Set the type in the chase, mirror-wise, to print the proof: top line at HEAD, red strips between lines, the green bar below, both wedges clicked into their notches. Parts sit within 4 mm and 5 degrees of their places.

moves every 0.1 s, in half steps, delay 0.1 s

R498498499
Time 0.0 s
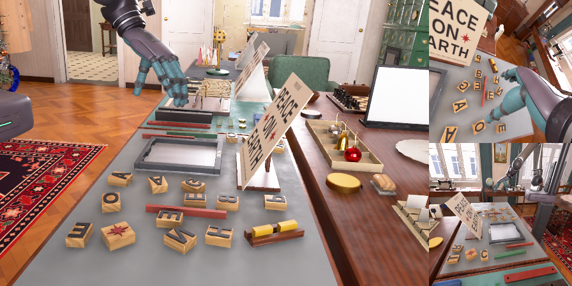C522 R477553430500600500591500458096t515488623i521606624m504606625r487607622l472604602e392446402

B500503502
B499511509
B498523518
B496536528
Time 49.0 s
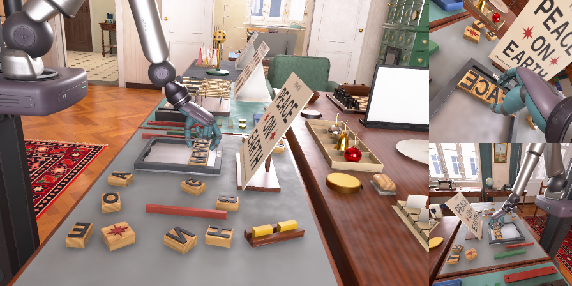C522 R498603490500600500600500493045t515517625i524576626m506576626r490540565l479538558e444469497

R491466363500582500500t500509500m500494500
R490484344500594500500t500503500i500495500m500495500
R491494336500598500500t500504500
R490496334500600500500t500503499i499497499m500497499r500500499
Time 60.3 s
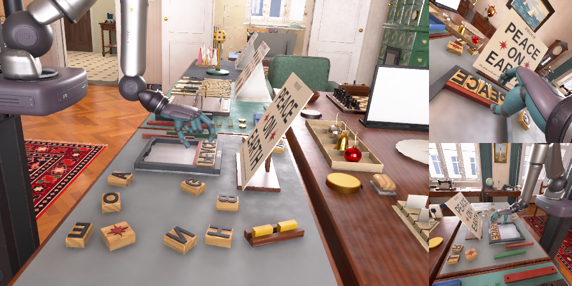C522 R495598483539592496591461489058t515511624i524583625m507584625r490540566l479539559e449476504

R450494356504538518500
R450498354504536518500
R450498354504536518500
R449498352506536517500e493482424
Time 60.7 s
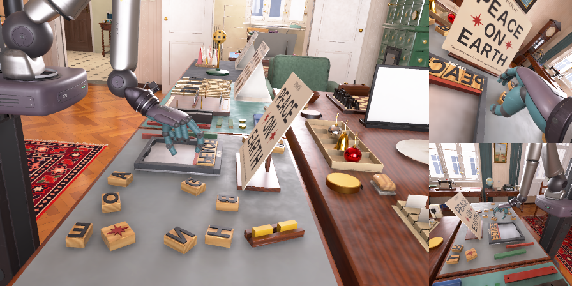C522 R488597461529595492591470470059t515510624i524583625m507584625r490540566l479539559e448472492

R449498352508538517500
R447498352508538517500
R447498352508538517500
R449498352509536514500
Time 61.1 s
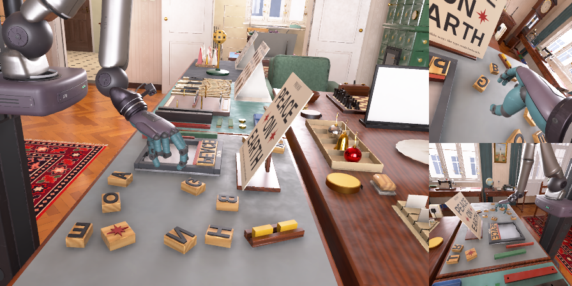C522 R481598441519598491586479454059t515510624i524583625m507584625r490540566l479539559e447469479

R449498352509536514500
R449498350511538514500
R449498352511538514500
R450502354511536514500
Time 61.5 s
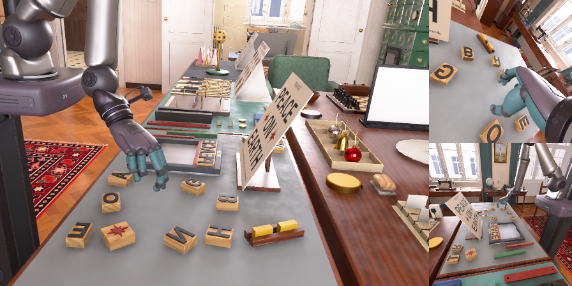C522 R471598415508599494575490434059t515510624i524583625m507584625r490540566l479539559e443467464

R452508365511534512500
R462526400508524508500
R476538442
R488536476502506501500
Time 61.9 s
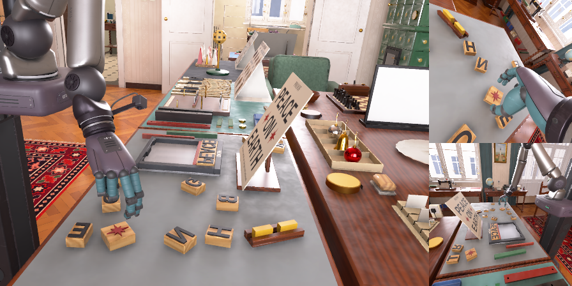C522 R464599393501600499561499421059t515510624i524583625m507584625r490540566l479539559e438468449

hold
hold
hold
hold
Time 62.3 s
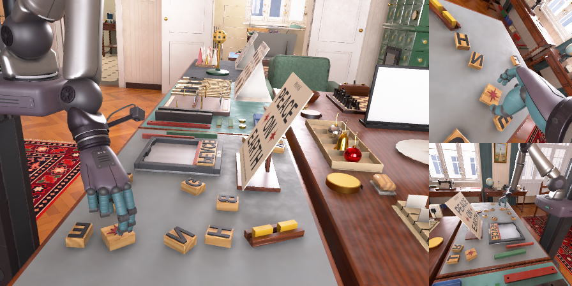C522 R463604390500600501559501420059t515510624i524583625m507584625r490540566l479539559e439472445

hold
hold
hold
R500498502
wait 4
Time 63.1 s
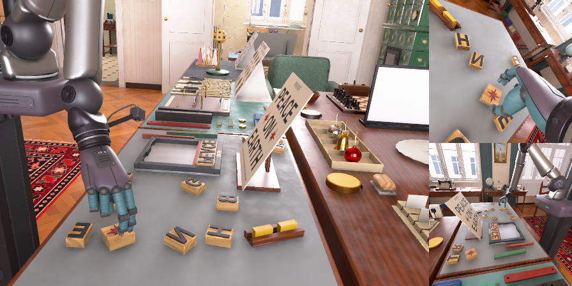C522 R463604390500600501559500420059t515510624i524583625m507584625r490540566l479539559e440472446

R498512500
R497526503
R497538503e537536500
R497538503t500506500i500495500m499495500e537538500
R498528500e529530501
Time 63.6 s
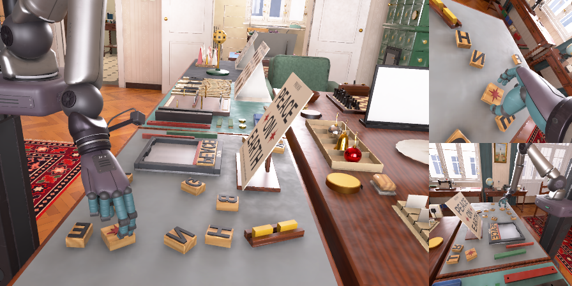C522 R463607390500600501559501420059t515510624i524583625m507584625r490540566l479539559e442474445

Ri500495500m500495500e516518498
R498506500t500504500i500495500m500495500
Rt500501500i500499500m500499500
Rt500505500i500498500m500499500r500500499l500500499
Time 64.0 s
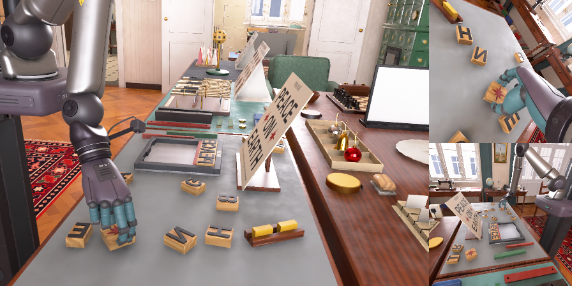C522 R463610390500600501559500420049t515515624i524578625m506579625r490540566l479539559e446478445

Rt501510499i499496499m500497499r500500497l500500497
Rt501512499m500496499l501500497
Rt501512499i499494500m500494499r500500497
R498486500i500493500r500500497l501501498
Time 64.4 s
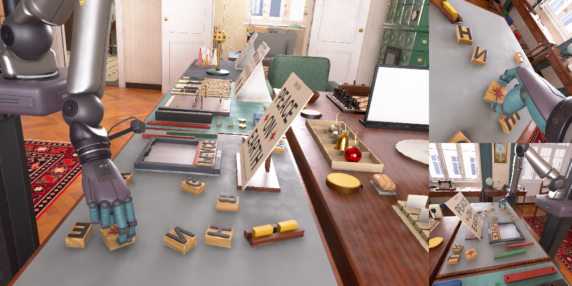C522 R463611390500600501559500420047t515516624i523578625m506578625r490540563l479539557e446478445

R498462500l501500498
R502438516498512500500r500500497l500500498
R508422543498534500500t501512498i499494499l500500498
R515430573500554500500r500501497l500500498
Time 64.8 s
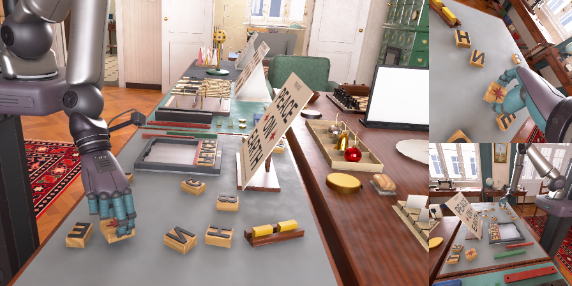C522 R463605391500600500557500418047t515516625i524577626m506578625r490539560l479540554e443474447

R519454592500568500500
R519478598500572500500r500501498l500501498
R522492604500576500500
R523496608500580500500
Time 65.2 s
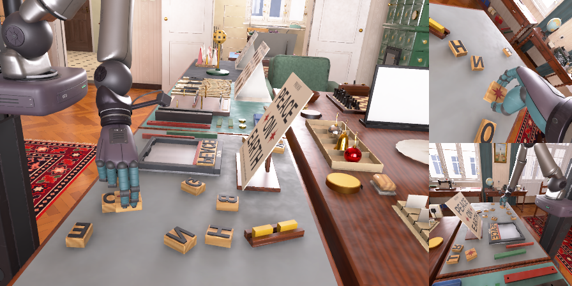C522 R466598405499600501525501403047t515516624i524578626m506578625r490540557l479540552e449471473

R527496615498586500500r500501499l500501499
R531496624498592500500e496612714
R533496632498598500500
R532498636500602500500i500494499r499502499
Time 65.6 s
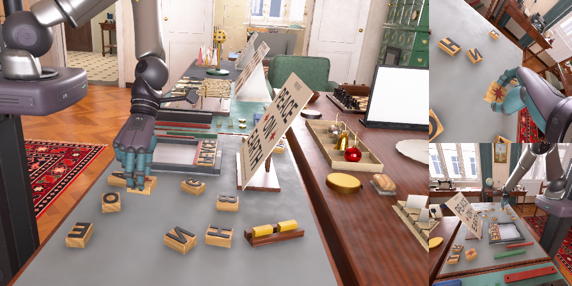C522 R470598423500600501479501402047t515516624i524578626m506578625r490541556l478541551e453485509

R530498637500604500500
R530500637500604502500
R529500635500604502500
R527500635502604501500
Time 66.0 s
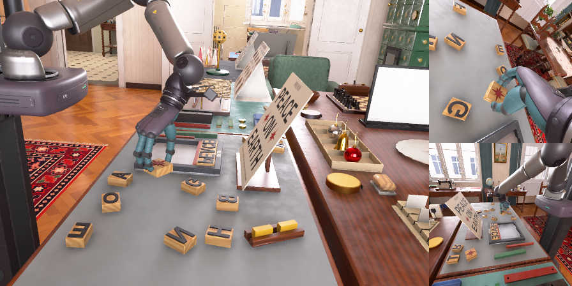C522 R475597444500600500430500429047t515516624i524578625m506578625r490543556l478542550e450498527

R527498635502604501500
R527498633502602501500
R524504622503594503500
R518518594502574501500
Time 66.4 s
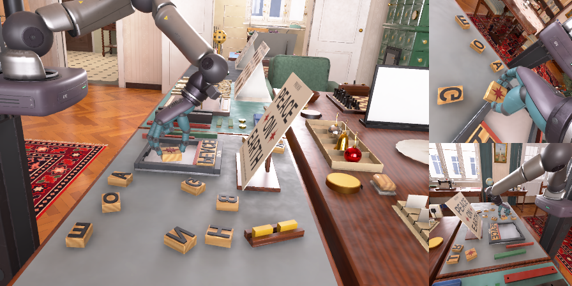C522 R479597465501600500403501477047t515516624i524578625m506578625r490543556l478542550e451503529

R513526563502550501500
R505522532
hold
R499504502502504500500
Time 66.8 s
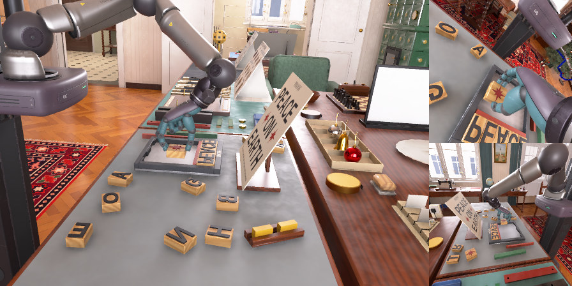C522 R482601476500600500400500504047t515516624i524578625m506578625r490543556l478542550e453505528

R498500499502502500500
R498500499
hold
R498504500
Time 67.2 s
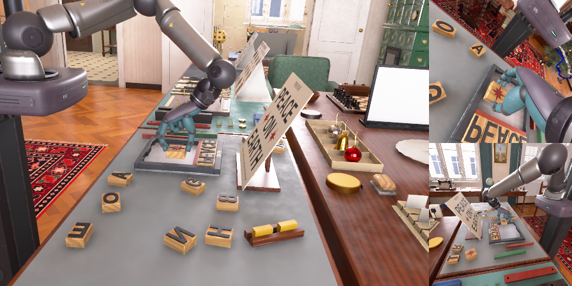C522 R481601476500600501400500505047t515516624i524578625m506578625r490543556l478542550e453505528

R499508504499500496500
R499518504e500514508
R499528502e504522507
R498532499
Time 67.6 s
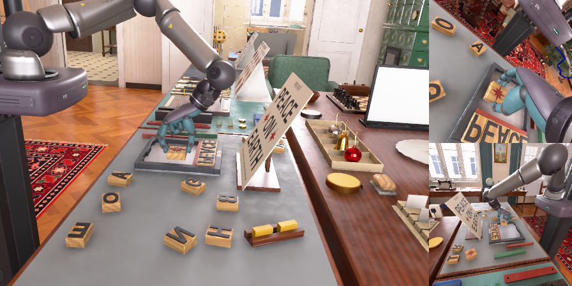C522 R482603477501600501400501505047t515516624i524578625m506578625r490543556l478542550e453506528

R498532499
R497524497
R497516495t501510499i499495500m500495499
Rt500504500i500498500m500498500
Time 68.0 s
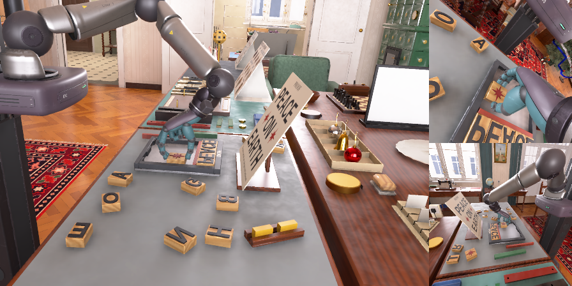C522 R481608477501600501400501505047t515516624i524578625m506578625r490543556l478542550e454509529

R499504496t500499500i500501500m500501500
Rt500497500i500503500m500503500
Rt500496500i500505500m500505500
hold
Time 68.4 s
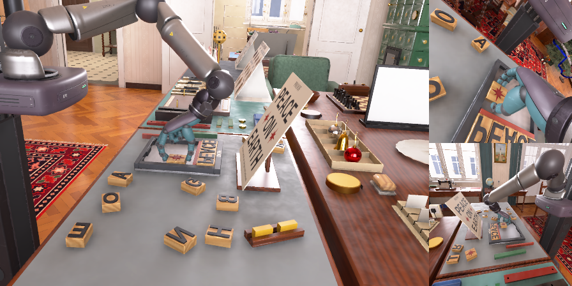C522 R482609476501600501400501505051t515514625i524580626m506580625r490543556l478542550e454510528

Ri500502500m500502500r500499502l500499501
Rr500498506l501498505
Rr500499505l501499504
Rr500499503l501499506
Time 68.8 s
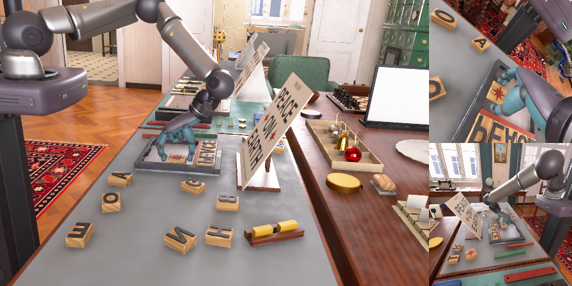C522 R482609476501600501400501505057t515511625i524583626m506583625r490541560l478540554e454510528

Rr500500502
R497498497r500500502l500499504
Rr500500502l500500502
Rr500500502
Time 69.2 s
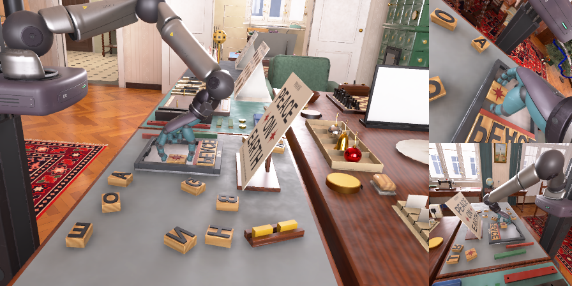C522 R482609476501600501400501505057t515511625i524583626m506583625r490541563l478539559e454510528

Rr500500502
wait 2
R497474497r500499501
R496450493500496500500t500499500i500501500m500501500
R483434471500474500500
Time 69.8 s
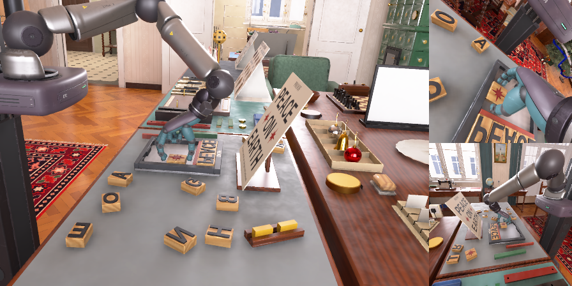C522 R481607476501600501400501505057t515511625i524583626m506583625r490540565l478539559e454509528

R469436446500448500500
R455456420500424500500e465466527
R447474406500410500500
R443490398499402502500
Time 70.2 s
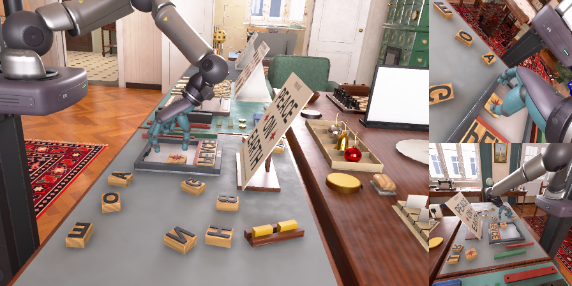C522 R477598468502600502403502478058t515510625i524584626m506584625r490540566l478539559e450502530

R441496397498398500500
R441498397496396501500
R441498397496396501500
R441498397496396501500
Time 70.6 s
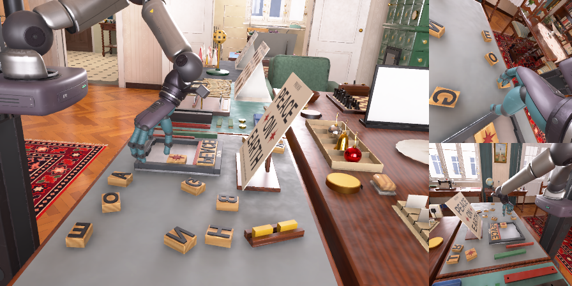C522 R468597452501600502428502430058t515510625i524584626m506584625r490540566l478539559e445497533

R441500397496396501500
R439500395496396501500
R438500393496398499500
R439500395496400499500
